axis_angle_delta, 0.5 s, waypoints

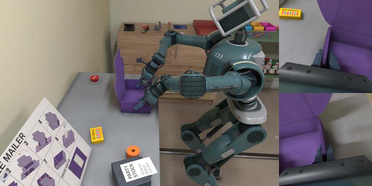R 521 -74 35, 55 2 -84, 3 -100 0, 9. L 510 153 43, 71 2 -70, 3 -100 0, 22. Base. Camera 435 1119 739, 5 -84 -54, -100 -7 1

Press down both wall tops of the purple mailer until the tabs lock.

right position: -0.1 0.0 -0.2; rotation: 0.50 -0.54 0.67 0.6; gripper: 0.0
left position: 2.6 0.4 -0.2; rotation: 0.30 0.92 0.25 14.2; gripper: 2.6
base: 0.0 0.0 0.0
